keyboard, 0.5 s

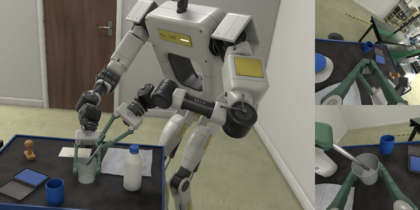R -208 672 975, 12 53 -84, -99 0 -15, 62. L -152 557 978, -62 58 -52, -78 -46 42, 8. Camera 711, 3 37 93, 100 -8 0

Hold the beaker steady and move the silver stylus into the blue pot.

R> x2 L> a11 r56 s7 k4 e7 l6 x2
